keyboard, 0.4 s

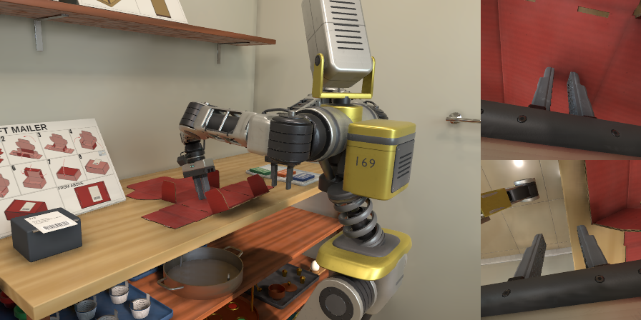R 148 344 1209, 0 100 0, -81 0 58, 44. L -111 394 1216, 25 95 -20, -75 32 58, 20. Base. Camera 1274, 1 21 98, 100 -3 0

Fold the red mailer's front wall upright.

R> a11 w7 i1 j1 L> f8
